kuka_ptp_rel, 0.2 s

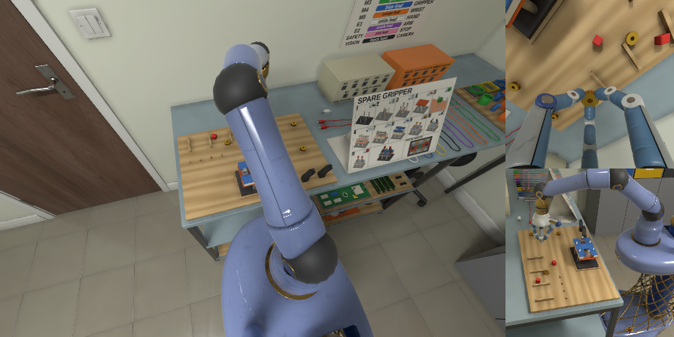R joints -21 47 -42 79 33 66 -43, 605 -46 134, 1 0 -100, 95 30 1, 19, tips 0 -17 146, 15 9 146, -16 9 146. Torso joints 518. Base. Head -15 57. Camera 7 132 728, 52 -14 -84, -27 -96 0

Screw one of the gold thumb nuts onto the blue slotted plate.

PTP_REL {A1 -0.72, A2 -5.20, A3 3.55, A4 7.14, A5 -4.01, A6 -4.09, A7 -15.26}
GRIP(4.3)
